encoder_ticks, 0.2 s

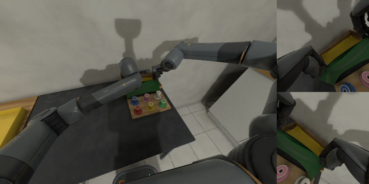R joints 87 79 -95 97 -101 42 -140, 611 -237 109, -1 -1 -100, 100 9 -1, 0, tips 17 42 122, 24 55 125, 6 52 123, -14 43 57. L joints 58 21 -58 97 24 -95 77, 595 -57 113, 1 1 -100, -100 -9 -1, 0, tips 16 -41 122, 24 -48 124, 6 -43 122, -14 -43 56. Torso joints 616. Base. Head -12 48. Camera 127 -16 553, 65 -14 -74, -21 -98 0
3036,2952,966,3149,894,2526,454,0,17,42,122,24,55,125,6,52,123,-14,43,57,2707,2281,1383,3149,2324,968,2919,0,16,-41,122,24,-48,124,6,-43,122,-14,-43,56,616,0,0,2048,1912,2595

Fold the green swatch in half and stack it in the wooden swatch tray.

3026,2934,964,3128,888,2514,454,0,21,67,109,23,39,117,6,40,117,-13,43,56,2710,2285,1368,3130,2327,993,2925,0,21,-67,109,23,-32,117,6,-33,116,-13,-43,57,616,0,0,2048,1913,2595
